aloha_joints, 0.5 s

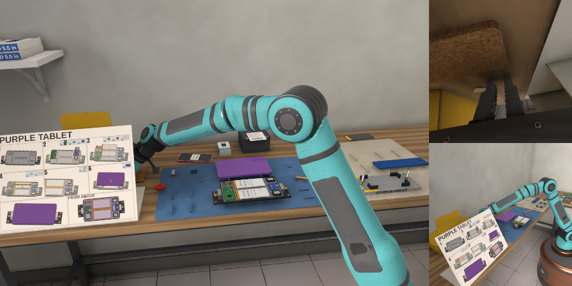R joints -46 26 88 47 38 -70, 645 751 14, 6 71 -70, -100 8 0, 13. Base. Camera -385 520 614, 89 -13 -43, -16 -99 -5
[-0.804, 0.450, 1.533, 0.822, 0.662, -1.224, 0.12, 0.000, 0.000, 0.000]

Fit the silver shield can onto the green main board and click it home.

[-0.803, 0.447, 1.516, 0.788, 0.649, -1.170, 0.31, 0.000, 0.000, 0.000]
